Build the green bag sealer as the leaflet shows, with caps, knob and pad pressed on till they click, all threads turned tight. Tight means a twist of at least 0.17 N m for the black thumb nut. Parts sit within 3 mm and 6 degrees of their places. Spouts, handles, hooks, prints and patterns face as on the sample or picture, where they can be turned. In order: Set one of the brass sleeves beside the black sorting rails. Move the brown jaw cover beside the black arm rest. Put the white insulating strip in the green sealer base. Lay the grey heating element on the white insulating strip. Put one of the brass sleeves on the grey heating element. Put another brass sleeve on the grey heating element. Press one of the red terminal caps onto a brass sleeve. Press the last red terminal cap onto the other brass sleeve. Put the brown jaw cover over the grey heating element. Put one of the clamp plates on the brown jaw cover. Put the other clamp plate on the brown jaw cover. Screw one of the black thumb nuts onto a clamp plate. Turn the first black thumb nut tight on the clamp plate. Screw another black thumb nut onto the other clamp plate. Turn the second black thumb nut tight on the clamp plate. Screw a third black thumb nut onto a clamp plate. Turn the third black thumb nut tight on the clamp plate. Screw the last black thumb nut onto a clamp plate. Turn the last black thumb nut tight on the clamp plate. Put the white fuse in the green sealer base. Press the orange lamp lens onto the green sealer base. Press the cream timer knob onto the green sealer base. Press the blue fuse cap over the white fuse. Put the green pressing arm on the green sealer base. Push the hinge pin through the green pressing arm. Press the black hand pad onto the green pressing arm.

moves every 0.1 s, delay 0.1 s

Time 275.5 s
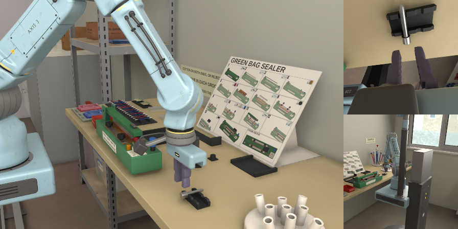C516 R504594429500600500548500412022e453481447

R500502500
Re501500505
hold
hold
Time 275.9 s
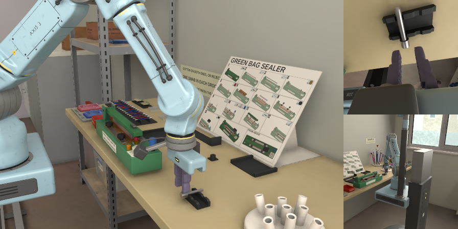C516 R504595428500600499546500411022e455482447

hold
hold
R500504500
R500508500
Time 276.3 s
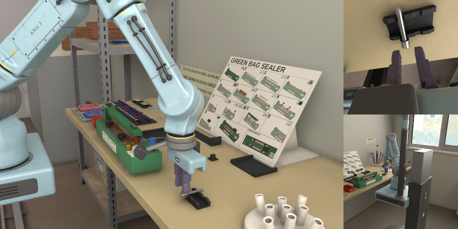C516 R504595429500600499546499411022e455482448

R500511500
R500511500
R500509500
R500506500499500500479
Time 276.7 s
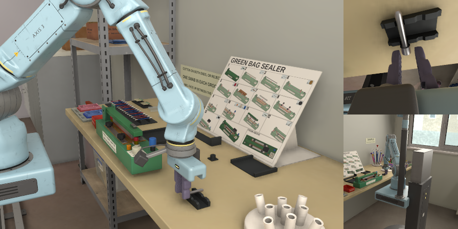C516 R504600429500600499546500411022e457485447

R500503499
R501501498
hold
hold
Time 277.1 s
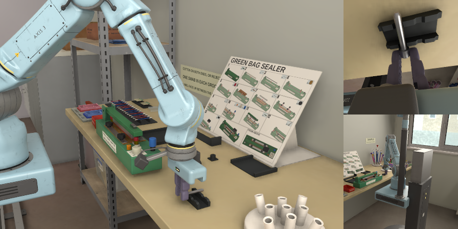C516 R504601428500600499546499411014e458486447

hold
R500492501
R498482503
R492470510
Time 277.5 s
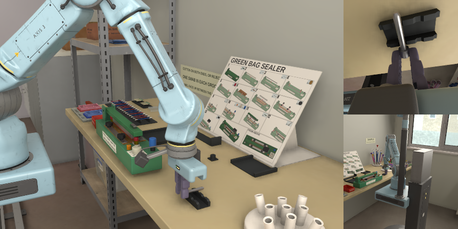C516 R504599428500600499546499411013e457485447

R486464519
R480464528
R475467534
R473471537
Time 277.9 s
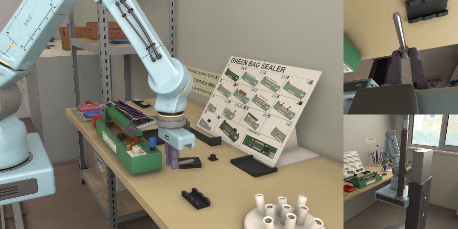C516 R499586436500600499546499411013e447474454

R471475538500501500500
R470479539
R470481540
R470483542
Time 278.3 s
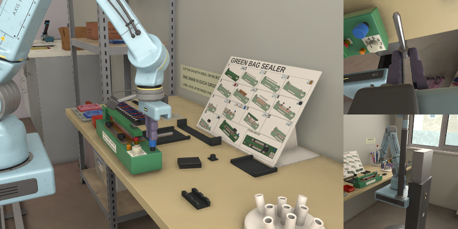C516 R484573455501600499545498411013e432463463

R470484542
R469486542
R468488542
R469490542
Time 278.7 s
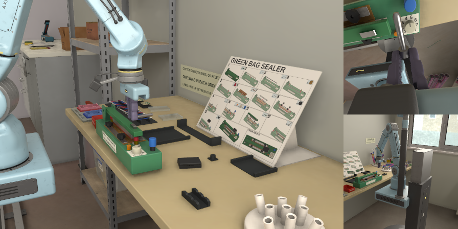C516 R471566474501600499545498411013e417456470

R469491543
R469492543
R468494543500501501500
R468496542
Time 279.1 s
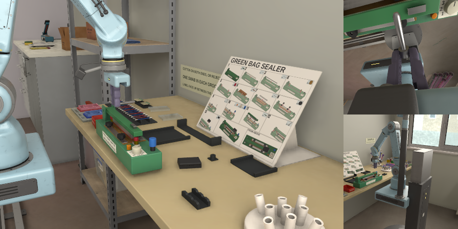C516 R459563491501600499545499411013e405453474

R469498543
R468501544
R468504543
R468507543
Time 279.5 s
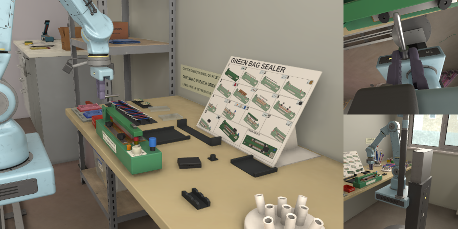C516 R443562512500600499544499410013e399452477

R469512542
R471519540500501500500
R474525536
R481530527
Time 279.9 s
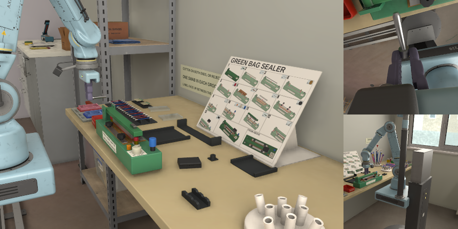C516 R430569530500600498544498410013e401454486

R488531517
R495524508
R498516502
R500508500
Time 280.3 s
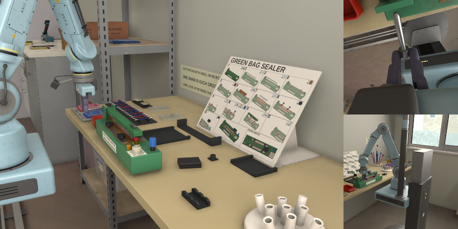C516 R425581537500600499544499410013e407459499

hold
hold
hold
R501500500501500500500
R502501500
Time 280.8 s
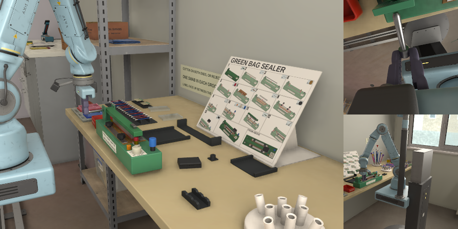C516 R425582537500600499544499410013e408460501

R504501501
R505500502
R506500503
R508500504
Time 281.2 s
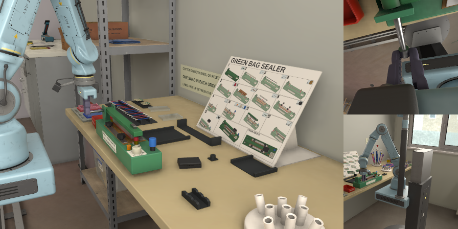C516 R426582537500600500544499410013e409460501

R510500505
R512500505
R512500505
R512500506
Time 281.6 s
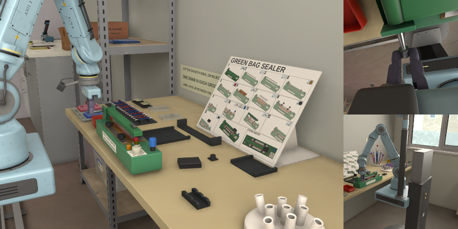C516 R430582539500600499544499410013e411461502

R511500505
R509500505
R508500504
R507500504
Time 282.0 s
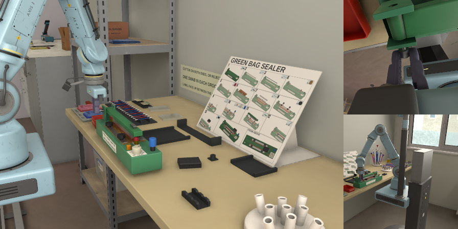C516 R434582541500600499544499410013e413463503

R506500503
R505500503
hold
hold
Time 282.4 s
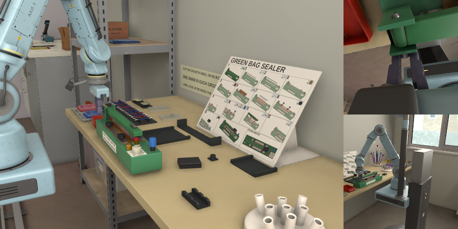C516 R436582542500600499544499410013e415463503

hold
R502500501
R503500502501500500510
R502500502501500500506
hold
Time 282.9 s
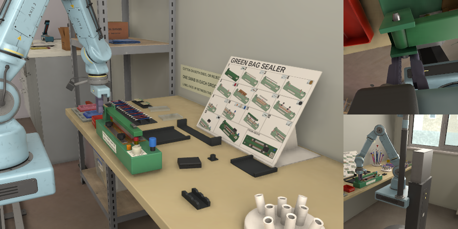C516 R437582542500600500543500410016e415463503

hold
hold
R499499500
R498496501
R499490501
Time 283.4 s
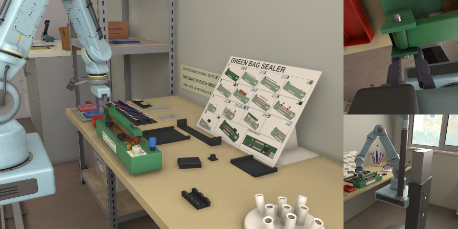C516 R436582542500600500544500410020e415463503

R503484498500500500531
R515481488500501500500
R528482478500503500500
R537489471500504500500
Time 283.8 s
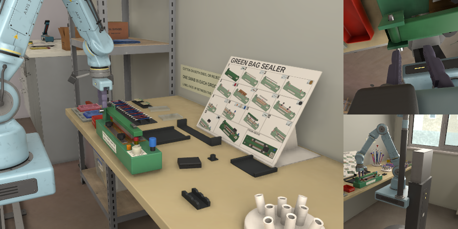C516 R441575539500600500542500409041e413460498

R541495469499505500500
R542501468499505500500
R542504467500505500500
R542505467500505500500
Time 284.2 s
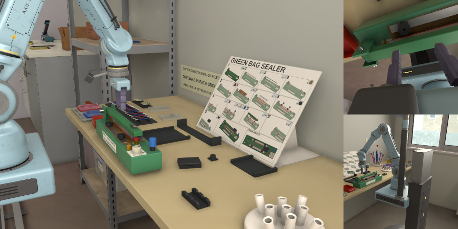C516 R459573525500600499536499407051e418460491

R541506468500505500500
R542508468500505499500
R541510468500505499500
R540512468500505500500
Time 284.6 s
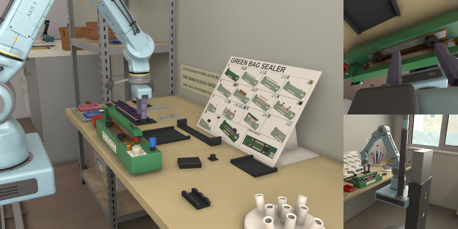C516 R475576512500600499529499404051e428463486

R541513468500505500500
R541514468500505499500
R539516469500505499500
R538519470500505500500
